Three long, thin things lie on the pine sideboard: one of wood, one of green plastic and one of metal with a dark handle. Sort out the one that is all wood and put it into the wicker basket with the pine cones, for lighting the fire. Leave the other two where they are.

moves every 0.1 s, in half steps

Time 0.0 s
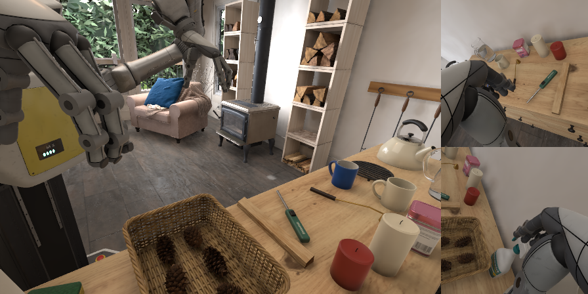C524 R458524298500600500598500481104t509490633i525612635m507613635r489613631e383511243 L485525408500600500402500520104t509510633i525388635m506387635r489387631e460498498

R498498501 L498498501
L505506496500498500500t501496501i500504501m500504500r500504500
L514518488500494500500t501493501i500507501m500507500r500507500
L531536478497490499500t502490500i500510500m500510500r500510500
L547552468497484499500t502490500i500510500m500511500r500511500
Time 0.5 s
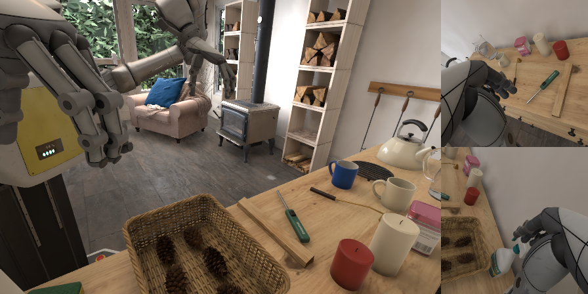C524 R458524298500600500598500481104t509490633i525612635m507613635r489613631e383511243 L488529406500600499401500516092t510503634i525395636m506394635r489394631e462499495

L554562460497478499500t502490500i500510500m500511500r500511500
L559568458496474497500t502490500i500510500m500511500r500511500
R496498502 L561568457494472496500t502490500i500510500m500511500r500511500
L559568458495470498500t501491500i500509500m500505500r500505500
L559568458495468498500t501497500i500503500m500505500r500505500
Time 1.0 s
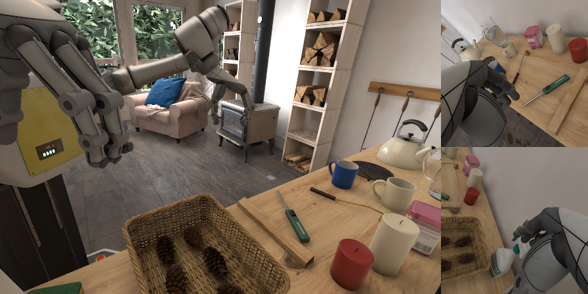C524 R458524298500600500598500481104t509490633i525612635m507613635r489613631e383511243 L506548393501600496401500490059t512487634i525412636m506410635r489410631e472506481

L560570455494468496500t500501500m500501500
L559572458494468496500t500492499i500504499m500504499
L558574458494466496500t500499500i500502500m500502500
L554574460496468495500t500496500i500502500m500502500
R497498504 L552576461496470497500t500502500i500499500
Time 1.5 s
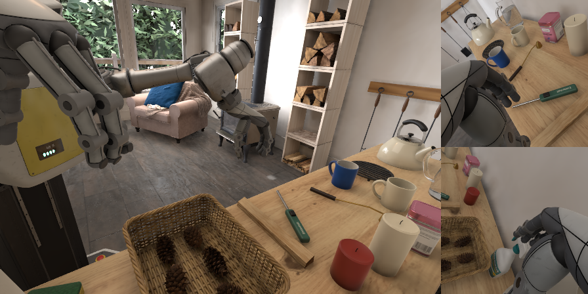C524 R458524298500600500598500481104t509490633i525612635m507613635r489613631e383511243 L520566382503600492407501464054t513484634i525414636m506414635r489413631e479516463

L551580464495472498500t500501500
L548582465494474496500m500499500
L542586468496478495500
L537588471496484497500
L527584478
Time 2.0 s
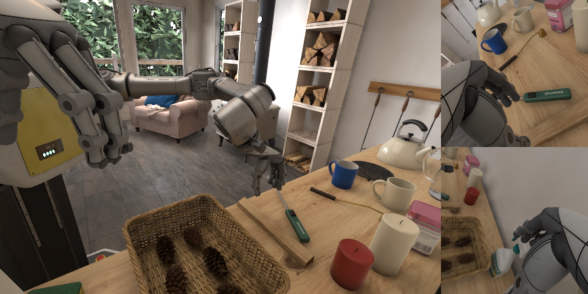C524 R458524298500600500598500481104t509490633i525612635m507613635r489613631e383511243 L533590372506599490417499445055t513484634i525414635m506413635r489413631e482529447

L520574486
L512558492
L505540496
L500522500
hold
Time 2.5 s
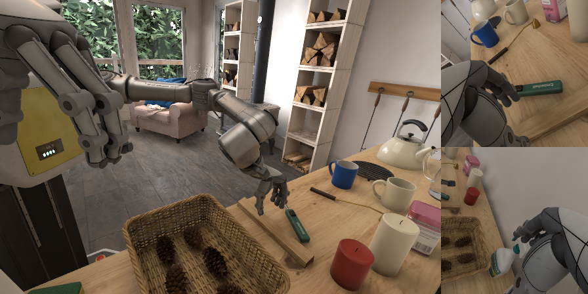C524 R458524298500600500598500481104t509490633i525612635m507613635r489613631e383511243 L536602370506599490417500445055t513484634i525414635m506413635r489413631e482537442

hold
hold
hold
hold
L497496504
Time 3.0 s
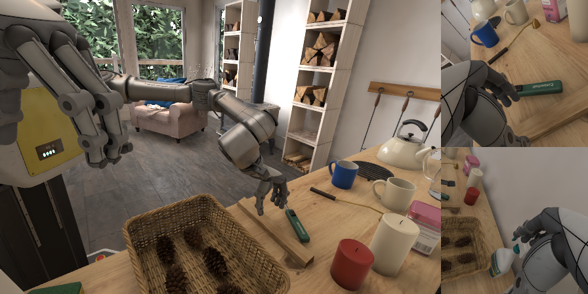C524 R458524298500600500598500481104t509490633i525612635m507613635r489613631e383511243 L536602370506599490417500445055t513484634i525414635m506413635r489413631e482537442

hold
L497496504
hold
hold
L498500501
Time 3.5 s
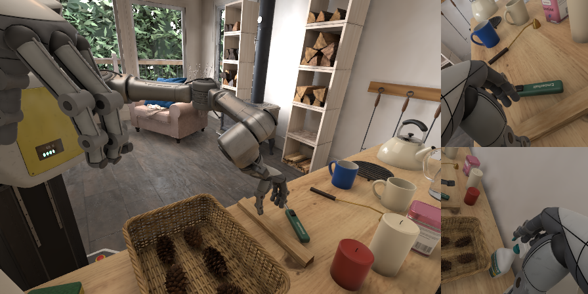C524 R458524298500600500598500481104t509490633i525612635m507613635r489613631e383511243 L535602370506599490417500445055t513484634i525414635m506413635r489413631e482537443

L498512501
L500528500
L502542499
L503552496
L503550496e497540479
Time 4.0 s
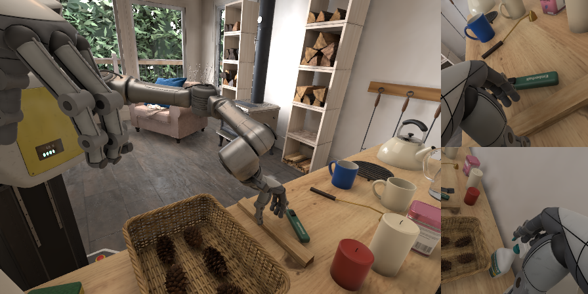C524 R458524298500600500598500481104t509490633i525612635m507613635r489613631e383511243 L536612369506599490417500445055t513484634i525414635m506413635r489413631e482541441

L501540497t500498500i500502500m500502500r500502500
L500530500t501495500i500505500m500505500r500505500
L500520500r500505500
Lt501496500i500505500m500505500r500505500
Lt501497500i500505500m500505500r500505500
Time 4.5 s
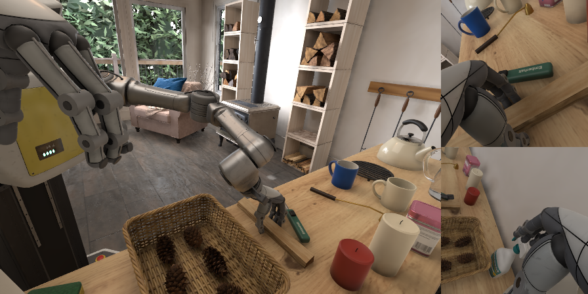C524 R458524298500600500598500481104t509490633i525612635m507613635r489613631e383511243 L537618368506599490417500445044t514479634i525419635m506419635r489418631e481547439

Lt501497500i500505500r500505500
Lt500497500i500505500m500505500r500505500
Lt501497500i500505500m500505500r500505500
Lt500497500i500505500r500505500
Lt501497500i500505500m500505500r500505500
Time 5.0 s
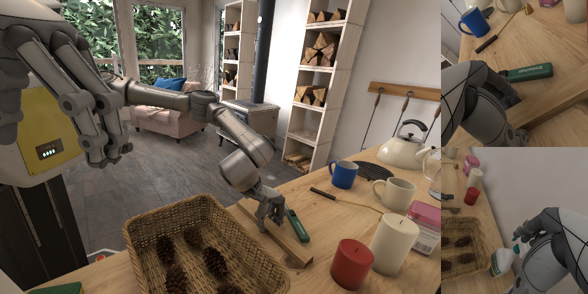C524 R458524298500600500598500481104t509490633i525612635m507613635r489613631e383511243 L537618368506599490417500445034t514476634i525426635m506426635r489426631e481547439

Lt501497500i500505500m500505500r500505500
Lt500501500i500499500m500505500r500505500
Lt500494499i500503499m500500499r500501500
Lt501483497i499508498m500502499r500502499
Lt503473493i499513496m500504498r500503499
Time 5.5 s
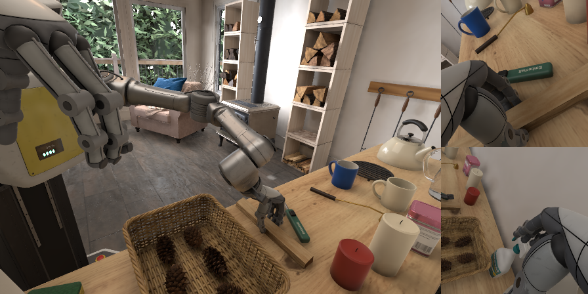C524 R458524298500600500598500481104t509490633i525612635m507613635r489613631e383511243 L537618368506599490417500445030t514475634i525429635m506428635r489429632e481547439

Lt502474493i498514496m500506498
L499500503t502474492i498516495m500508497
Lt502474492
Lt502474492r500505499
L497496504t502474493m500507498
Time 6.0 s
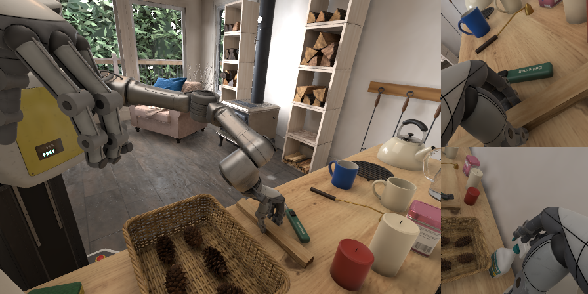C524 R458524298500600500598500481104t509490633i525612635m507613635r489613631e383511243 L537618368507599490417500445029t515474634i525429635m507428635r489429632e481547439

L497478504t502474492
L497454504t502474492
L496426502t502474492
L496408502t502474492
L493400499t502474492
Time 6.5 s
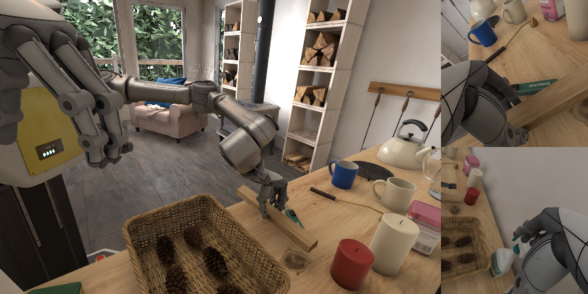C524 R458524298500600500598500481104t509490633i525612635m507613635r489613631e383511243 L536602368507599490417500445029t515474634i525429635m507429635r489429632e482539441

L488400493t502474492
L474406479t502474492
L456418466t502474492e496466473
L438444450t502474492r500505498
L427470442t502474492
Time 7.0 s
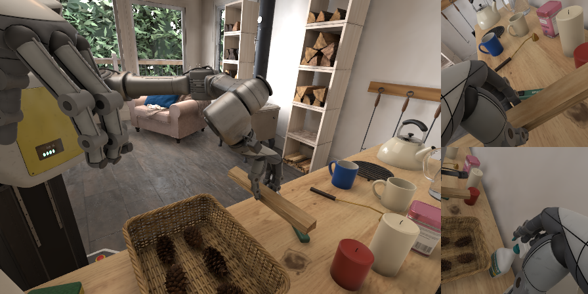C524 R458524298500600500598500481104t509490633i525612635m507613635r489613631e383511243 L526582360507599490417500445029t515474634i525429635m507429635r489429632e481527437

L422490436t502474492i499515496
L420502437t502474492r500504499
L420508437t502474492e483486435
L423508438500502500500t502474492i498515495e479472430
L428506444t502474492e477472435
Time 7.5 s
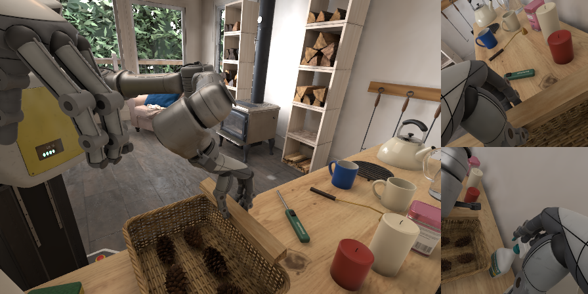C524 R458524298500600500598500481104t509490633i525612635m507613635r489613631e383511243 L506584342507599490416500445029t515474634i525430636m507429635r489429632e478523421

L436504451t502474492
L454502465t502474492
L469502477t502474492e487496469
L485500492t502474492e492492484
L495498498t502474492
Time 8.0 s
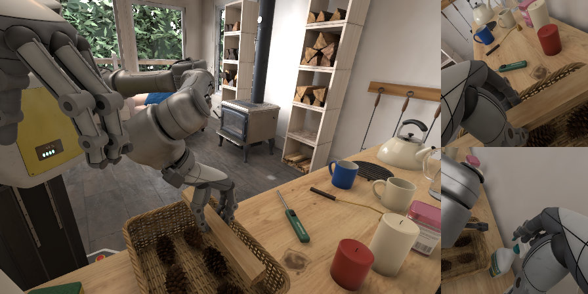C524 R458524298500600500598500481104t509490633i525612635m507613635r489613631e383511243 L497585335507599490416500446029t515474634i525430636m507429635r489429632e474521411

Lt502474492
Lt502474492
L497500504t502474492
L497516504t502474492
L499536503t502474492
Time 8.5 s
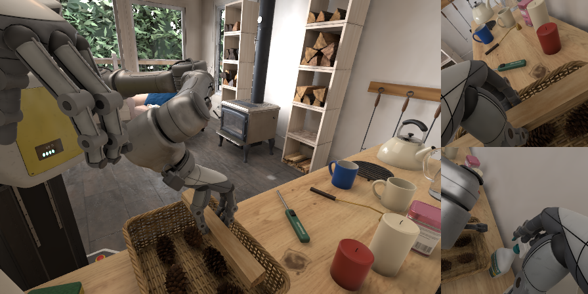C524 R458524298500600500598500481104t509490633i525612635m507613635r489613631e383511243 L497586335507599490416500446029t515474634i525430636m507429635r489429632e474521411

L498554501t502474492
L498562501499500498500t502474492
L498558501t502474492
L496548502t502474492
L496532502t502474492
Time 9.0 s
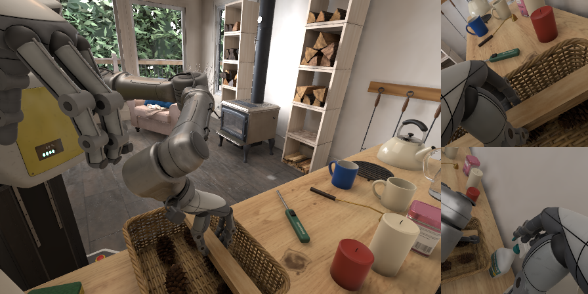C524 R458524298500600500598500481104t509490633i525612635m507613635r489613631e383511243 L497602334507599490416500446029t515474634i525430636m507429635r489429632e474530409

L496522502t502474492
L497510504t502474492m499507498
Lt502474492
L499496503t502474492
Lt502474492
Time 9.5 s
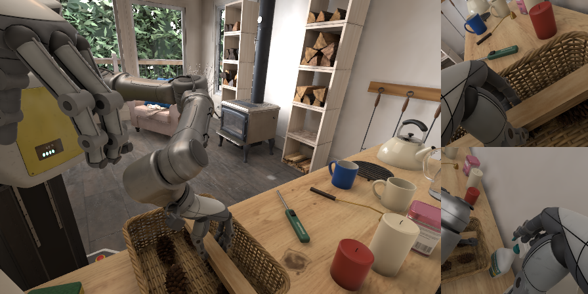C524 R458524298500600500598500481104t509490633i525612635m507613635r489613631e383511243 L497604334507599490416500446029t515474634i525430636m506429635r489429632e474531409

L499498503t501480495i499511497m500505498r500504499
Lt500493499i500504499m500502500r500501500
Lt500501500i500499500m500499500r500499500
hold
Li500499500m500499500r500499500
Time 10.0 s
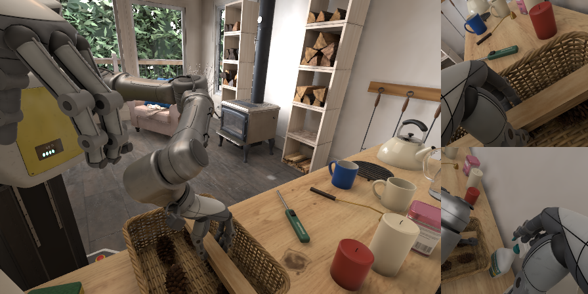C524 R458524298500600500598500481104t509490633i525612635m507613635r489613631e383511243 L497604335507599489416500446032t514476634i525428636m506427636r489428632e474531409

Lt500500499i500499500m500499500r500499500
Lt500502500i500497500m500497500r500497500
Lt499506500i500492500m500493500r500492500
Lt499506500i500492500m500492500r500491500
Lt499503500
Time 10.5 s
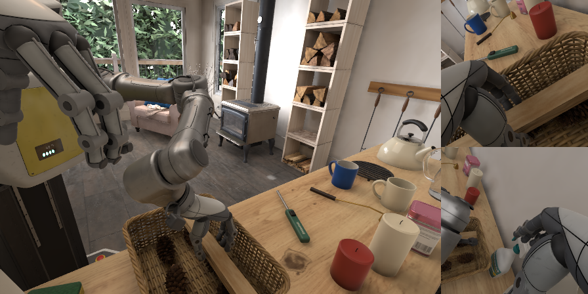C524 R458524298500600500598500481104t509490633i525612635m507613635r489613631e383511243 L497604335507599489416500446046t513481634i525420636m506420636r489420632e474531409

Lt500499500
hold
L498494501t500499500i500499500m500499500r500499499
L498478501t499504500i500496500m500496500r500496499
L497456504t500501500i500499500m500499500r500499500
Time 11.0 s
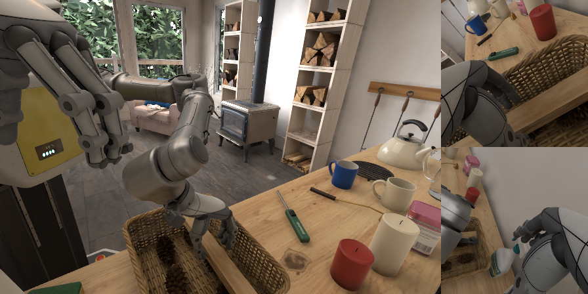C524 R458524298500600500598500481104t509490633i525612635m507613635r489613631e383511243 L497602334507599489416500446049t513482634i525417636m506416636r489416631e474530409

L496428506t499503500i500497500m500497500r500497500
L495408509t500501500i500499500m500500499r500499500
L488400521t499504500i500496500m500496500r500496500
L478404537t500501500i500499500m500499500r500499500e498420532
L471416554t499503500i500496500m500496500r500497500e494408543
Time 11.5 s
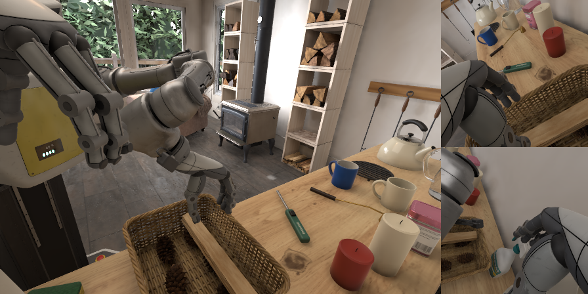C524 R458524298500600500598500481104t509490633i525612635m507613635r489613631e383511243 L494579340508599489416501446055t513485634i525414636m506414636r489413631e474515415

L466434563t500501500i500499500m500499500r500499500e495422549
L469456555t499504500i500496500m500496500r500496500e495444540
L477474540t499507500i500494500m500494500r500493500e493454526
L488490521t498510500i500490500m500490500r500490500e494474510
L495496509t498511500i500489500m500489500r500489500
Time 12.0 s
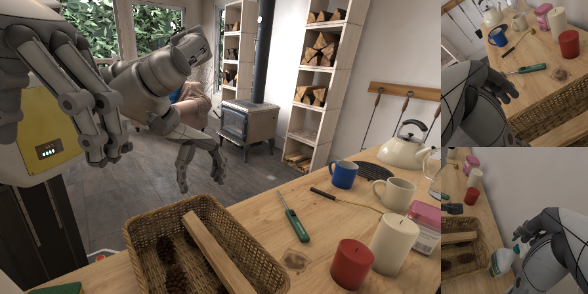C524 R458524298500600500598500481104t509490633i525612635m507613635r489613631e383511243 L488570350508599489416501446069t512492634i525406636m506406635r488406631e473499424

Lt498510500i500490500m500490500r500490500
hold
hold
hold
Lm500499500
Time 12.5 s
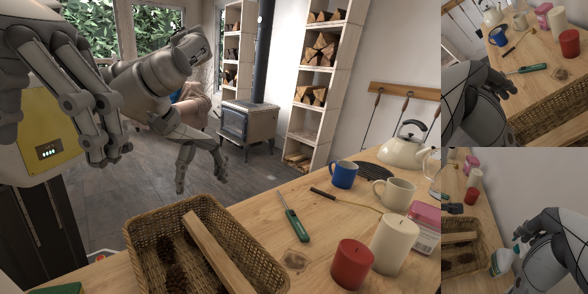C524 R458524298500600500598500481104t509490633i525612635m507613635r489613631e383511243 L488570350507599489416500446089t510502634i525397636m506397635r488396631e472499424

hold
hold
hold
hold
hold
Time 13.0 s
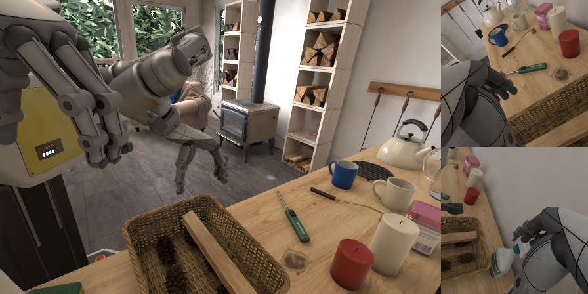C524 R458524298500600500598500481104t509490633i525612635m507613635r489613631e383511243 L488570350507599490416500446089t510502634i525397636m506396636r488396631e472499424

hold
hold
hold
hold
hold
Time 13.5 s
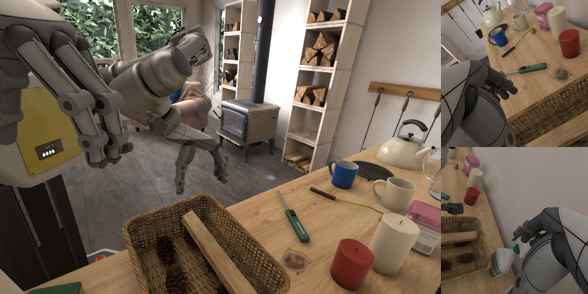C524 R458524298500600500598500481104t509490633i525612635m507613635r489613631e383511243 L488570350507599490416500446089t510502634i525397636m506396636r488396631e472499424

done
